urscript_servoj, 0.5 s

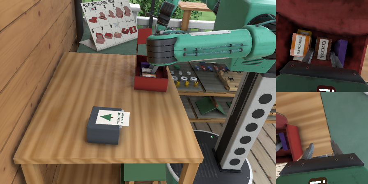R joints 110 69 -123 138 70 -70 73, 432 -292 106, 26 0 -97, -1 -100 0, 60. L joints 84 11 -104 116 59 -85 110, 451 -49 44, 35 0 -94, 0 -100 0, 58. Torso joints 636. Base. Camera 571 1011 605, -5 -83 -55, -100 0 8
servoj([1.9276, 1.1977, -2.1483, 2.4131, 1.2149, -1.2227, 1.2739]) # right
rq_move(117) # right
servoj([1.4737, 0.1858, -1.8152, 2.0233, 1.0233, -1.4898, 1.9120]) # left
rq_move(120) # left
set_torso([0.636])
set_base([0.000, 0.000, 0.0000])

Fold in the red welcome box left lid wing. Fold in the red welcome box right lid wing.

servoj([1.9985, 1.3265, -2.1189, 2.4050, 1.3375, -1.1532, 0.8712]) # right
rq_move(131) # right
servoj([1.5465, 0.1920, -1.7562, 2.1121, 1.1153, -1.5498, 1.9562]) # left
set_torso([0.635])
set_base([0.000, 0.000, -0.0001])
